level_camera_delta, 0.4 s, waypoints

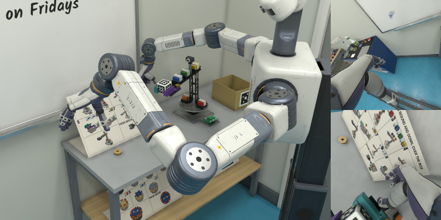R -61 814 1676, 50 85 -17, -80 53 27, 37, tips 14 12 124, 15 84 125, 6 44 74, -10 40 66, -22 39 59. L -220 557 911, 0 100 0, 98 0 -18, 96, tips 15 12 123, 21 -106 124, 4 -106 125, -13 -107 122, -28 -104 102. Base. Camera 1039, 1 48 87, 100 -1 0

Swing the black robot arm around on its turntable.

R566502446497500493505t502494500i500500500m500500499r500500500l501501499 L501500500 B500500500
